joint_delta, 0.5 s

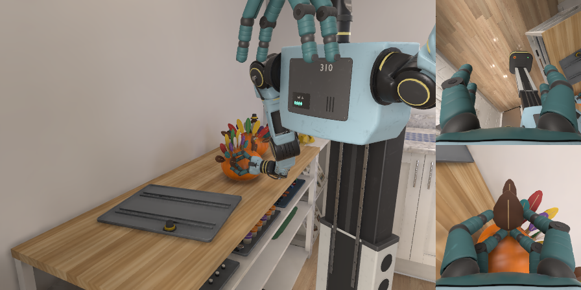R joints -18 -1 118 52 120 -70 -100, -84 -639 118, 48 -88 0, -32 -17 93, 44, tips 18 -30 130, 19 30 130, -19 10 131, -19 -9 131. L joints 150 39 -126 85 -48 102 -55, 449 239 595, 0 0 -100, 0 -100 0, 112, tips 19 66 131, 19 -66 131, -19 -66 131, -19 66 131. Torso joints 898. Base. Camera 762 583 587, -51 -82 -25, -85 53 -1

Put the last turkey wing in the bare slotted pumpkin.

R500501500499500500500512t500492500i500509500m500512500r500488500 B500500500
